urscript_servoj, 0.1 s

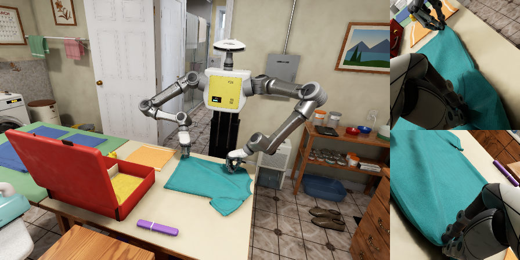R joints 32 54 -69 135 14 -69 63, 479 -132 856, 2 1 -100, 90 44 2, 0, tips 17 39 135, 26 51 135, 7 52 136, -11 47 60. L joints 85 60 -128 107 -9 13 71, 507 155 849, 0 -2 -100, -4 100 -2, 0, tips 17 -40 135, 26 -53 135, 6 -52 136, -11 -51 132. Torso joints 752. Base. Camera 1495 225 1497, -88 -27 -40, -31 95 4
servoj([0.5625, 0.9457, -1.2002, 2.3581, 0.2407, -1.2077, 1.1004]) # right
rq_move(255) # right
set_thumb([0.017, 0.039, 0.135]) # right
set_index([0.026, 0.051, 0.135]) # right
set_middle([0.007, 0.052, 0.136]) # right
set_ring([-0.011, 0.047, 0.060]) # right
servoj([1.4830, 1.0394, -2.2397, 1.8690, -0.1526, 0.2253, 1.2436]) # left
rq_move(255) # left
set_thumb([0.017, -0.040, 0.135]) # left
set_index([0.026, -0.053, 0.135]) # left
set_middle([0.006, -0.052, 0.136]) # left
set_ring([-0.011, -0.051, 0.132]) # left
set_torso([0.752])
set_base([0.000, 0.000, 0.0000])

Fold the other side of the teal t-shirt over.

servoj([0.5879, 0.9390, -1.1935, 2.3652, 0.2813, -1.2472, 1.1114]) # right
set_thumb([0.019, 0.061, 0.128]) # right
set_index([0.023, 0.043, 0.132]) # right
set_middle([0.006, 0.042, 0.131]) # right
set_ring([-0.011, 0.046, 0.060]) # right
servoj([1.5133, 1.0475, -2.2504, 1.8669, -0.1473, 0.2483, 1.2538]) # left
set_thumb([0.020, -0.062, 0.127]) # left
set_index([0.023, -0.042, 0.131]) # left
set_middle([0.006, -0.046, 0.133]) # left
set_ring([-0.011, -0.052, 0.132]) # left
